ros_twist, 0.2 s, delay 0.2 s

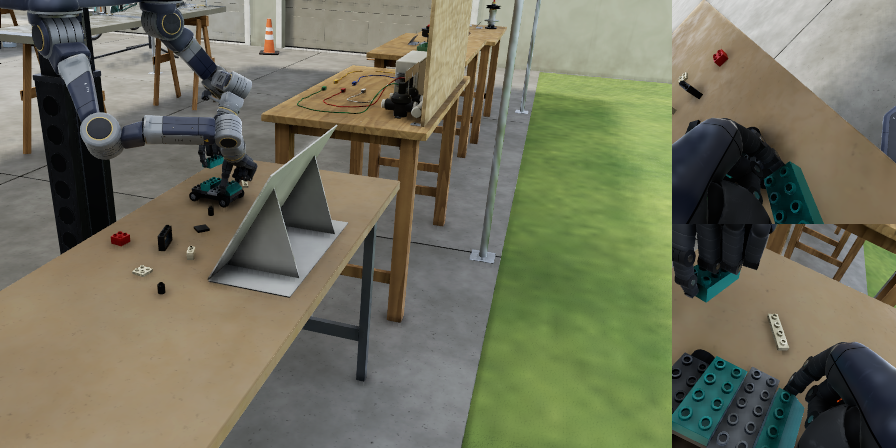R 457 -22 47, -27 0 -96, -1 100 0, 39, tips 15 9 124, 15 81 125, 6 44 63, -10 42 56, -22 42 51. L 326 89 72, -1 1 -100, 9 100 1, 39, tips 15 -9 124, 15 -81 125, 6 -45 63, -10 -42 56, -22 -42 51. Base. Camera 1379 -1465 684, -35 85 -40, 92 40 4

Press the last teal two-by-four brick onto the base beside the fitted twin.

right_twist: {linear: {x: 0.001, y: -0.002, z: -0.001}, angular: {x: 0.00, y: 0.00, z: 0.00}}
right_gripper: {position: 0.024}
right_thumb: {thumb_x: 0.000, thumb_y: 0.000, thumb_z: 0.000}
right_index: {index_x: 0.000, index_y: 0.000, index_z: 0.000}
right_middle: {middle_x: 0.000, middle_y: 0.000, middle_z: 0.000}
right_ring: {ring_x: 0.000, ring_y: 0.000, ring_z: 0.000}
right_little: {little_x: 0.000, little_y: 0.000, little_z: 0.000}
left_twist: {linear: {x: 0.072, y: -0.218, z: 0.030}, angular: {x: -0.01, y: -0.01, z: 0.21}}
left_gripper: {position: 0.024}
left_thumb: {thumb_x: 0.000, thumb_y: 0.000, thumb_z: 0.000}
left_index: {index_x: 0.000, index_y: 0.000, index_z: 0.000}
left_middle: {middle_x: 0.000, middle_y: 0.000, middle_z: 0.000}
left_ring: {ring_x: 0.000, ring_y: 0.000, ring_z: 0.000}
left_little: {little_x: 0.000, little_y: 0.000, little_z: 0.000}
cmd_vel: {linear: {x: 0.000, y: 0.000}, angular: {z: 0.00}}
